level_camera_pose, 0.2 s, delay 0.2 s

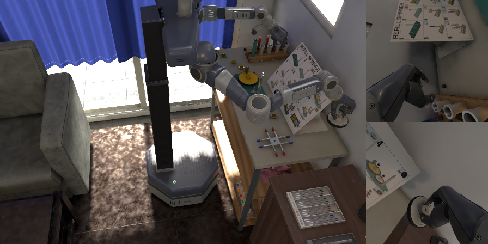R 676 1039 937, 8 97 -25, 96 0 29, 12, tips 15 28 124, 15 65 125, 7 45 63, -10 42 56, -22 42 51. L 563 1121 1592, 36 89 29, -63 0 78, 20, tips 15 -23 125, 15 -72 125, 6 -44 74, -10 -40 66, -21 -39 60. Base. Camera 2069, -1 75 66, 100 2 0
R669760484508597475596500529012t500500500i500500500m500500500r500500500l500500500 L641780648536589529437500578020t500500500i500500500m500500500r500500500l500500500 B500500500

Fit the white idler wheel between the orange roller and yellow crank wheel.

R656748501508597475596500530000t502519494i503481494r500500499l501499500 Lr500500499
